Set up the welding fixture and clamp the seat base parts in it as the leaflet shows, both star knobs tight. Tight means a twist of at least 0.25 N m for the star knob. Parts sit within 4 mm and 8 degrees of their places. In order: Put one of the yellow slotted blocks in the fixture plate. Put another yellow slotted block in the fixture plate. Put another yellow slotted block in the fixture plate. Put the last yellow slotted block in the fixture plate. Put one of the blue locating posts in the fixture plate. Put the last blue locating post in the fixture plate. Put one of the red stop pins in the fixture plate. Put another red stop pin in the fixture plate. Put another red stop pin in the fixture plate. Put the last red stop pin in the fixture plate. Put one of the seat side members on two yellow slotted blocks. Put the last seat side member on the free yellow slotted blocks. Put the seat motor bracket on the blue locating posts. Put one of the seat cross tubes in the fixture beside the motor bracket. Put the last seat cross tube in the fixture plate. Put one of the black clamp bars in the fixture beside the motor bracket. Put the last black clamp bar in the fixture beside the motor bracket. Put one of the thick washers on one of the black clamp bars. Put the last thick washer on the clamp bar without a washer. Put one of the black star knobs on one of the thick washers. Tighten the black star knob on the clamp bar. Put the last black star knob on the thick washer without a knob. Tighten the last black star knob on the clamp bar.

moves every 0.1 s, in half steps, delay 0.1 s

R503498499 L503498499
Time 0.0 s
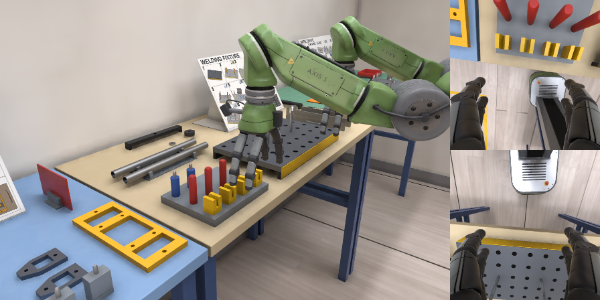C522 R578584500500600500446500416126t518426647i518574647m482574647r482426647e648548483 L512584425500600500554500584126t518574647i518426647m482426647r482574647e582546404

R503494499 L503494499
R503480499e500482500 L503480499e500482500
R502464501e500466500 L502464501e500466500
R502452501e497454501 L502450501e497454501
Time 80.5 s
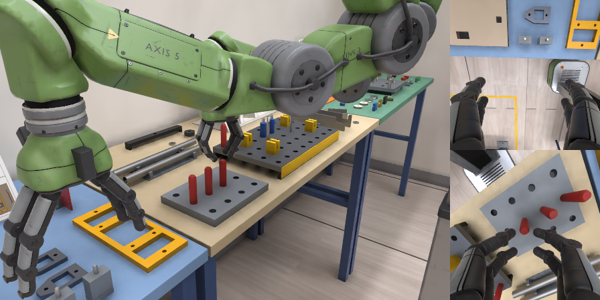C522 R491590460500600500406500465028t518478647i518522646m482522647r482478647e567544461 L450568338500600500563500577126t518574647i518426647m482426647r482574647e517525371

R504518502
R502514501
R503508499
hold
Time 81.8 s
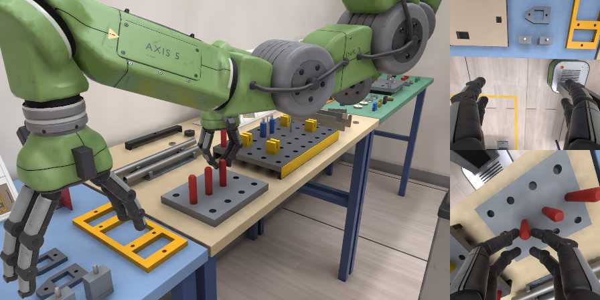C522 R491595461500600500406500465016t518485647i518517647m482514647r482486647e568545461 L450568338500600500563500577126t518574647i518426647m482426647r482574647e517525371

R502500501t500507497i500490496m500492496r500509496
Rt500510496i500487495m500488495r500512495
Rm500491496
Rm500494498
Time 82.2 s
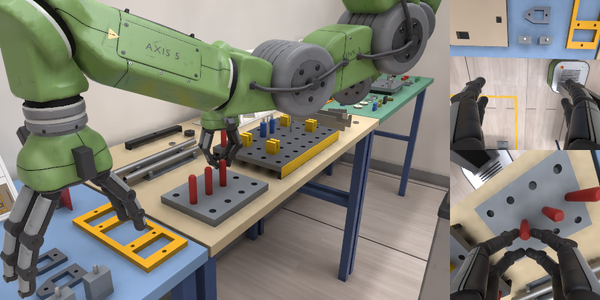C522 R491595461500600500406500465014t518485646i518515646m482507643r482494643e568545461 L450568338500600500563500577126t518574647i518426647m482426647r482574647e517525371

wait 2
R504486502
R504472502
R502466501
R507466499
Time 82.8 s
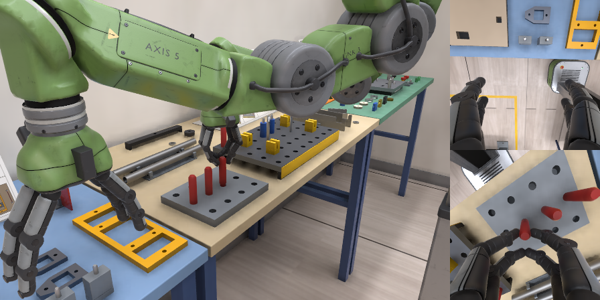C522 R491592461500600500406500465014t518486646i518516646m482506643r482494643e568545461 L450568338500600500563500577126t518574647i518426647m482426647r482574647e517525371

R523466502
R542466508
R570474516
R592482526e574504507
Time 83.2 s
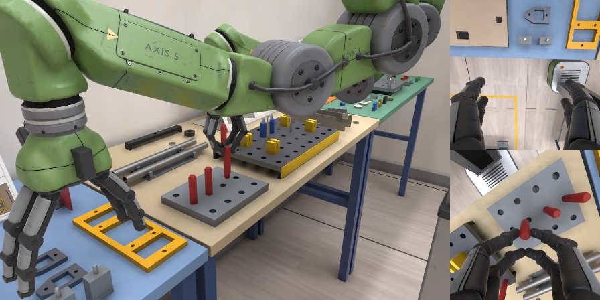C522 R496585462499600500406499465014t518486646i518516646m482506643r482494643e571545462 L449568338500600500563500577126t518574647i518426647m482426647r482574647e517525371

R597488537e584492507
R594488549e583482506
R588488559e576476506
R579490564e566476503
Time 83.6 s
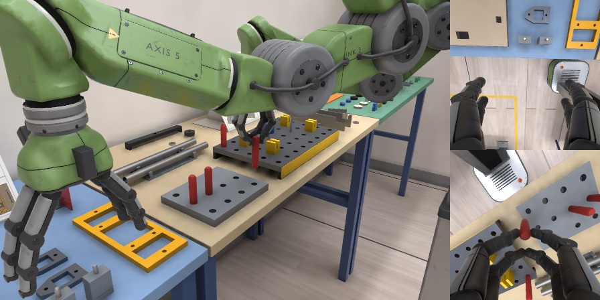C522 R515582469499600500406499465014t518486646i518516646m482506643r482494643e589544463 L450568338500600500563500577126t518574647i518426647m482426647r482574647e517524371

R566492563e550482501
R552496556
R531510538
R517522521
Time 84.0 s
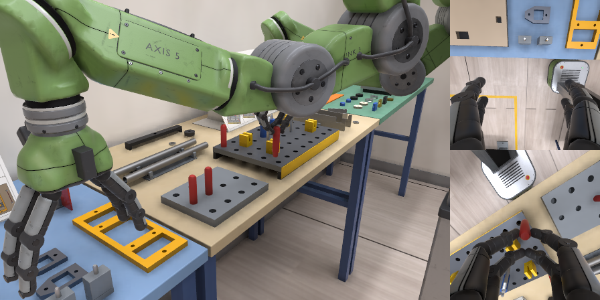C522 R529580483499600500406499465014t518486646i518516646m482506643r482494643e601541464 L450568338500600500563500577126t518574647i518426647m482426647r482574647e517525371

R507520508
R504512502
hold
hold
